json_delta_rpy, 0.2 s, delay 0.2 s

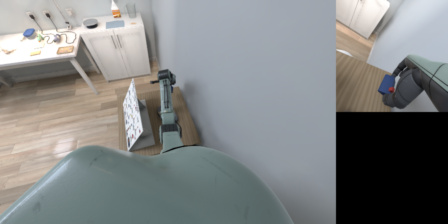R 654 417 898, 8 -15 -99, 89 46 1, 34, tips 20 20 149, 20 91 150, 8 54 75, -14 52 68. Base. Head 35 58. Camera 87 40 1623, 44 30 -85, 57 -82 0

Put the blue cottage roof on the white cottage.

{"arm": {"position": {"x": -22.7, "y": -40.1, "z": 2.6}, "rotation": {"roll": 3.0, "pitch": 1.9, "yaw": 6.2}, "grip": 0.16}}
